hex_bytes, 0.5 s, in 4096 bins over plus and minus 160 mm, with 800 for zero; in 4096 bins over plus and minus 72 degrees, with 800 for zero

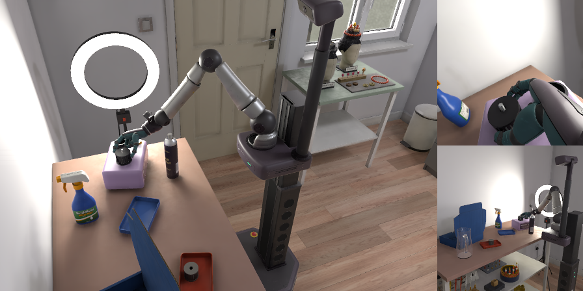R -405 973 1255, -27 57 -77, -95 0 32, 70, tips 16 4 124, 24 89 125, 6 90 125, -10 43 56, -22 42 51. Base. Camera 2120, 1 59 81, 100 -2 0

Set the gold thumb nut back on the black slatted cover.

8888186219386F16EC23C7F67EF8017FF8228008018138018087F985C8047E284D800800800
